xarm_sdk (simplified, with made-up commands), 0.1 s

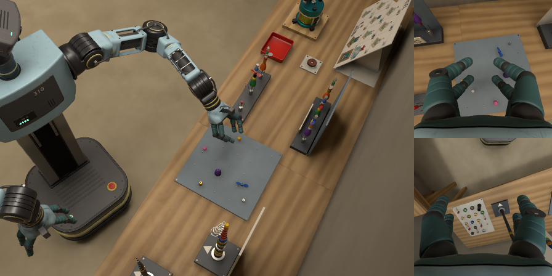R 500 -172 1132, 0 0 -100, 0 100 0, 112, tips 19 -66 131, 19 66 131, -19 66 131, -19 -66 131. L 544 487 947, 69 12 -72, 17 -99 0, 34, tips 19 25 131, 19 -25 131, -19 -25 131, -19 25 131. Base. Camera 966 -86 2239, -32 34 -88, 66 75 5
right.set_servo_cartesian([499.6, -172.2, 1131.6, -179.9, -0.1, -180.0])
right.set_gripper_position(850)
right.move_thumb(18.6, -65.8, 131.2)
right.move_index(18.6, 65.7, 131.2)
right.move_middle(-18.6, 65.7, 131.2)
right.move_ring(-18.6, -65.7, 131.2)
left.set_servo_cartesian([543.6, 487.3, 946.6, -179.8, -44.3, 9.4])
left.set_gripper_position(261)
left.move_thumb(18.6, 25.3, 130.8)
left.move_index(18.6, -25.2, 131.2)
left.move_middle(-18.6, -25.2, 131.0)
left.move_ring(-18.6, 24.9, 131.1)
base.move(0.0, 0.0, 0.0)

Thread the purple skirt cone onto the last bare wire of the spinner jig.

right.set_servo_cartesian([499.5, -172.0, 1131.6, -180.0, -0.1, -180.0])
left.set_servo_cartesian([569.1, 436.9, 902.4, -180.3, -44.6, 14.4])
left.set_gripper_position(259)
left.move_thumb(18.6, 25.2, 130.8)
left.move_index(18.6, -25.0, 131.2)
left.move_middle(-18.6, -25.3, 130.9)
left.move_ring(-18.6, 25.4, 130.6)
